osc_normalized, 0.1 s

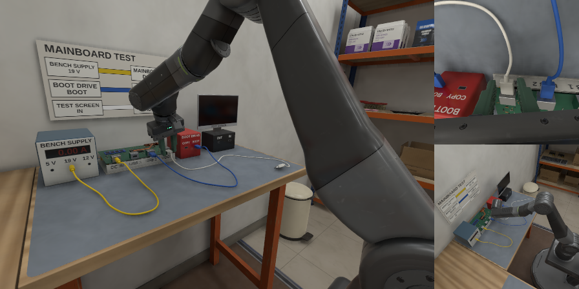R 705 17 53, 31 -21 -93, -1 98 -22, 30. Base. Camera 67 310 263, 75 -61 -26, -62 -78 3

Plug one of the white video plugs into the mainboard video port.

[-0.019, -0.011, 0.057, -0.004, 0.006, 0.035, 0.36, -0.002, 0.000, 0.000]
